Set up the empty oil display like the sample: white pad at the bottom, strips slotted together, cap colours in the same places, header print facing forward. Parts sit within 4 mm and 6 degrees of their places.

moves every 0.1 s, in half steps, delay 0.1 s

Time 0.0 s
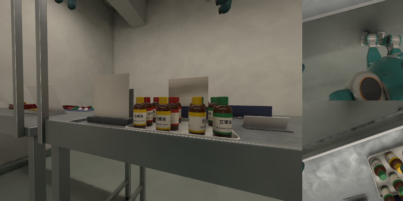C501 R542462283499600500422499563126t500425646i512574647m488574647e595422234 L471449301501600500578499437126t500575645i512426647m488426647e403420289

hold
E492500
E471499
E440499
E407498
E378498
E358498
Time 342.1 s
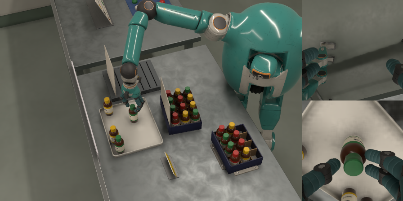C549 R459879572500600500589500454030t500476645i512523647m488523647e480792638 L724835533500600500492500400090t500554646i512447647m488447647e750784603

Rt500504500i500495500m500495500
Rt500504500i500495500m500496500
Rt500504500i500495500m500495500
Rt500504500i500495500m500495500
Rt500501500i500499500m500499500
Rt500507497i500495498m500496498
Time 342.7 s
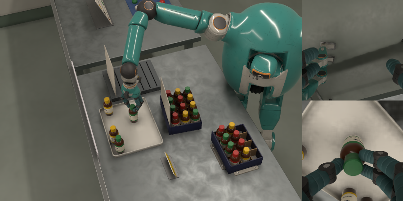C549 R459879572500600500589500454018t500481646i512516647m488516647e480792638 L724835533500600500492500400090t500554646i512447647m488447647e750784603

Rt500513494i500491496m500491496
R500496500t500518492i500487494m500487494
R500474500t500516493m500487495
R502450499
R514434496
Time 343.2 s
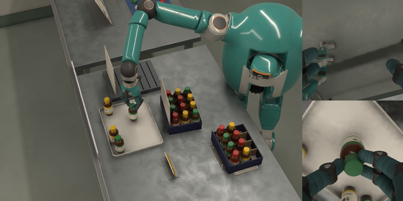C549 R459875572500600500589500454015t500483645i512515646m488515646e480791639 L724835533500600500492500400090t500554646i512447647m488447647e750784603

R528426494i500488496
R544418491
R554410488
R562408487
R562406487
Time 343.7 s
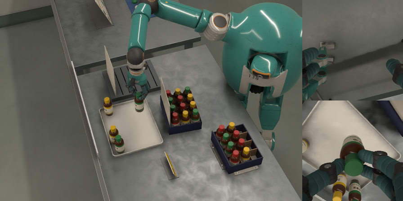C549 R470854570500600499589500455015t500483645i512515646m488515646e482788643 L724835533500600500492500400090t500554646i512447647m488447647e750784603

R562406487502502499500
R564406486
R563408484500500500500
R568414484
R582442482
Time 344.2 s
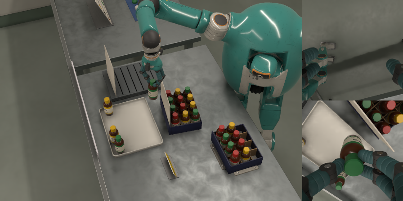C549 R487829566500600500589500454015t500483645i512515646m488515646e482786640 L724835533500600500492500400090t500554646i512447647m488447647e750784603

R598474479e502492453
R609496478
R611504477
R609520478
R607528479
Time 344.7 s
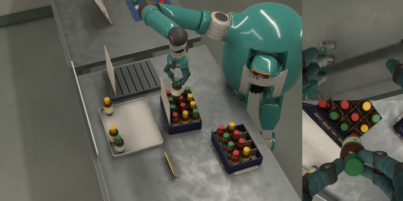C549 R514824561499600500589501454015t500483645i512515646m488515646e482785627 L724835533500600500492500400090t500554646i512447647m488447647e750784603

R605534480e514494430
R604534478499500498500
R607532479
R607532479
R607534479
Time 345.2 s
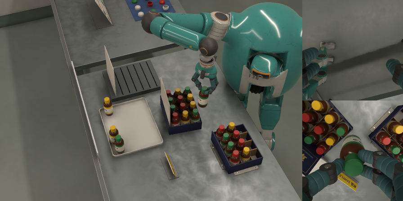C549 R542833555499600500589501454015t500483645i512515646m488515646e486784606 L724835533500600500492500400090t500554646i512447647m488447647e750784603

R604534478499500498500e549498411
R605534480
R605532480
R605538480
R596544480499500498500
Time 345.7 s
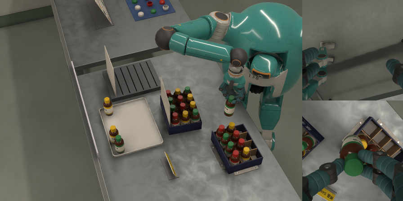C549 R571842549499600500589501454015t500483645i512515646m488515646e501785581 L724835533500600500492500400090t500554646i512447647m488447647e750784603

R568562486
R539578493e528534465
R515574500
R503556501
R500530500
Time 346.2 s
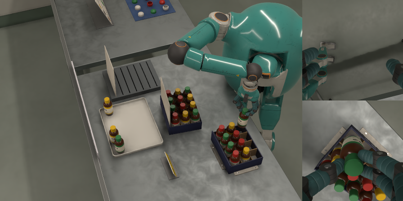C549 R584860546500600500589501454015t500483645i512515646m488515646e513792567 L724835533500600500492500400090t500554646i512447647m488447647e750784603

hold
hold
hold
R495506498501500497500
R492514497500500496500
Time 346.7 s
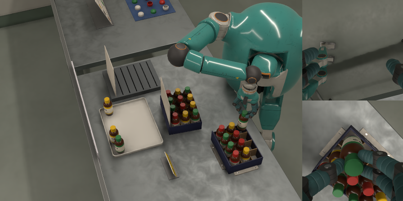C549 R584863546500600500589500454015t500483645i512515646m488515646e513795566 L724835533500600500492500400090t500554646i512447647m488447647e750784603

R490518498500500496500
R492518497500500496500
R495522498
R500526500
R500534500
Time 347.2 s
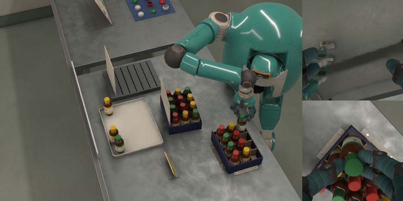C549 R582868545503600501589497454015t500483645i512515646m488515646e510798568 L724835533500600500492500400090t500554646i512447647m488447647e750784603

R500542500
R500542500
R501536502
R501522502
R500508500t500512496i500490496m500490496
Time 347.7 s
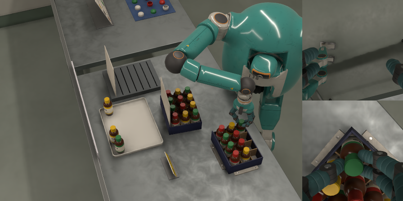C549 R582878545503600501589498454015t500483645i512515646m488515646e510804566 L724835533500600500492500400090t500554646i512447647m488447647e750784603

Rt500504499i500497499m500497499
Rt500499500i500501500m500501500
Rt500498500i500502500m500502500
Rt500497500i500503500m500503500
R500502500t500496500i500504500m500504500
Rt500493500i500508500m500507500
Rt500496500i500506500
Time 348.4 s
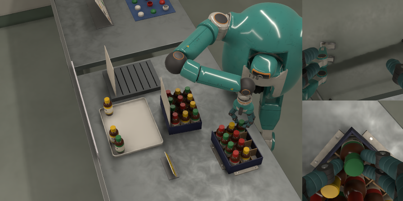C549 R582879545503600500589497454024t500478645i512519647m488520646e510805566 L724835533500600500492500400090t500554646i512447647m488447647e750784603

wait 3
Rt500499500
hold
hold
R500478500
R497454499e497466508
R486442498
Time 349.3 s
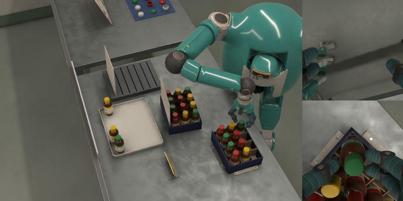C549 R582877545503600501589497454033t500474645i512524647m488525646e510804566 L724835533500600500492500400090t500554646i512447647m488447647e750784603

R471442498500498500500
R437452498
R407460495501496502500
R392468495
R390468496501496502500
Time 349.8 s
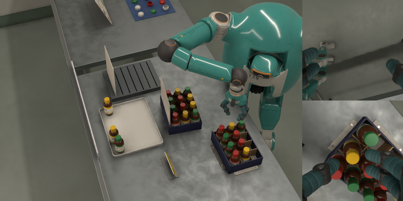C549 R569863545503600500590497456033t500474645i512524647m488525646e501796576 L724835533500600500492500400090t500554646i512447647m488447647e750784603

R390468496
R392468495501496502500
R390468496501496502500e464482574
R392468495499496503500e471482571
R392466495499496503500e477488564
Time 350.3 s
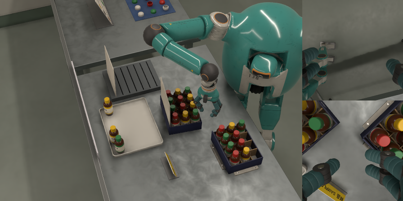C549 R540855544503600501591498459033t500474645i512524647m488525646e487792598 L724835533500600500492500400090t500554646i512447647m488447647e750784603

R390468496501496502500e482490557
R388480497501496502500
R390490496499496503500
R390510496501496502500
R390522496501496502500
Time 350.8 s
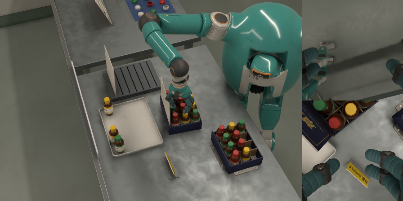C549 R510848543502600500592498462033t500474645i512524647m488525646e482790613 L724835533500600500492500400090t500554646i512447647m488447647e750784603

R390528496501496502500
R390528496499496503500
R390530496499496503500
R390530496499496503500
R390530496501496502500e500512487
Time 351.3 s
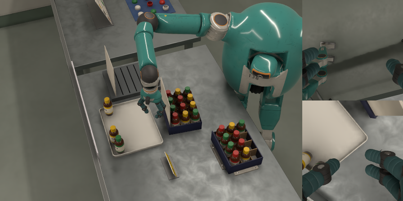C549 R481855543502600500594499465033t500474645i512524647m488525646e481794617 L724835533500600500492500400090t500554646i512447647m488447647e750784603

R390528496501496502500e502512477
R392528495499496503500
R392528495499496503500
R399530496499496503500
R410532496501496502500
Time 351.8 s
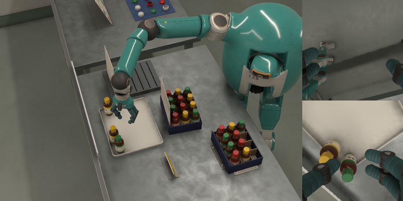C549 R451862542501600500595499469033t500474645i512524647m488525646e481799609 L724835533500600500492500400090t500554646i512447647m488447647e750784603

R444538497
R477544498
R496530500
hold
R500500500
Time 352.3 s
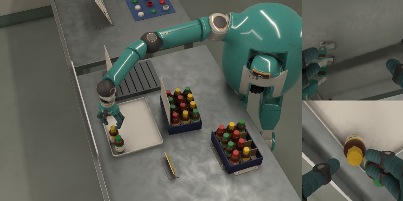C549 R438872542500600501595500470033t500474645i512524647m488525646e483807600 L724835533500600500492500400090t500554646i512447647m488447647e750784603

hold
hold
R501506497
R502512495
R503518497
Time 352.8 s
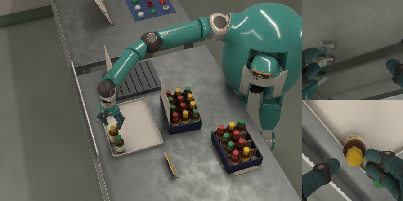C549 R438873541500600500595500470033t500474645i512524647m488525646e483807600 L724835533500600500492500400090t500554646i512447647m488447647e750784603

R502522499
R500524500
R500524500
R500514500
hold
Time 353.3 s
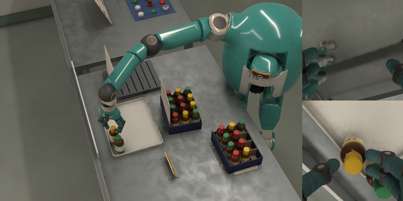C549 R438878541500600500595500470033t500474645i512524647m488525646e483810600 L724835533500600500492500400090t500554646i512447647m488447647e750784603

hold
Rt500504500i500495500m500496500
hold
Ri500495500m500496500
Rt500504500i500495500m500496500
Ri500495500m500496500
Rt500504500i500495500m500496500
